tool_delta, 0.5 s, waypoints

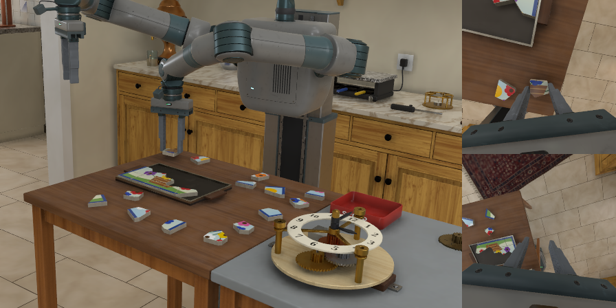R -454 324 1767, 0 100 0, -51 0 86, 53. L -173 574 1922, 0 100 0, -96 0 29, 49. Base. Camera 607, 1 29 96, 100 -4 0

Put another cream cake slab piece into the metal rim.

R500500500 L549478481500500566495 B500500500
